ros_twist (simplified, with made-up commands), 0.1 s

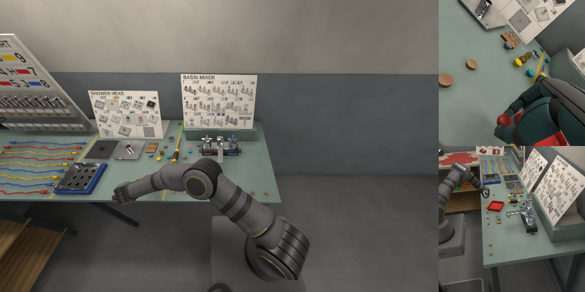R 323 490 847, 0 0 -100, 100 -2 0, 7, tips 13 24 104, 14 51 106, 5 38 53. Base. Head 0 50. Camera 16 160 1527, 64 0 -77, 0 -100 0

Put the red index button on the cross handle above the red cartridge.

twist: {linear: {x: 0.069, y: -0.071, z: 0.071}, angular: {x: 0.00, y: 0.00, z: 0.00}}
gripper: {position: 0.000}
thumb: {thumb_x: 0.000, thumb_y: 0.000, thumb_z: 0.000}
index: {index_x: 0.000, index_y: 0.000, index_z: 0.000}
middle: {middle_x: 0.000, middle_y: 0.000, middle_z: 0.000}
cmd_vel: {linear: {x: 0.000, y: 0.000}, angular: {z: 0.00}}
head: {pan: 0.00, tilt: 0.00}
